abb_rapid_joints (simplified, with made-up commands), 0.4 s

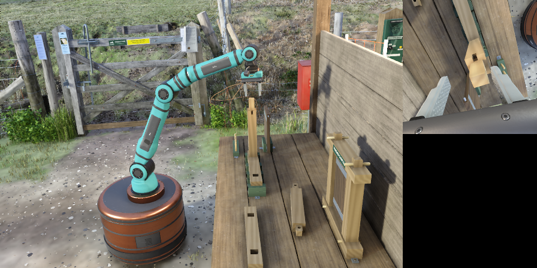R joints -13 20 52 -1 106 -95, 808 172 468, 4 -1 -100, -95 -31 -3, 64. Base. Camera 1536 -1553 1011, -49 78 -38, 86 50 -8
MoveAbsJ [-13.2,20.2,51.6,-1.0,106.0,-94.9], v10, fine, tool0;
g_MoveTo 64.0;
Set_base [0.0,0.0,0.0];

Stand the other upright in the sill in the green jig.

MoveAbsJ [-8.7,21.6,55.4,-6.7,92.2,-63.1], v300, fine, tool0;
g_MoveTo 71.0;
